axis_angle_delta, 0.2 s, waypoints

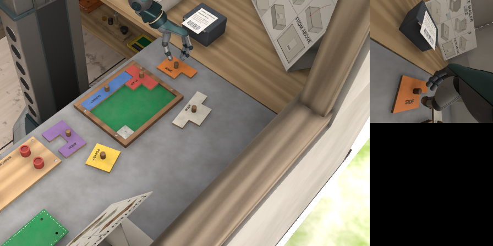R 421 194 61, 38 -24 -90, 49 87 -3, 26, tips 15 26 124, 24 67 126, 7 67 125. Base. Camera 1254 -688 1311, -39 45 -80, 69 72 7

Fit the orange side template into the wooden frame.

position: 0.0 0.0 -0.8; rotation: -0.24 -0.94 0.23 0.1; gripper: 2.6; thumb: 0.0 0.0 0.0; index: 0.0 0.0 0.0; middle: 0.0 0.0 0.0
base: 0.0 0.0 0.0
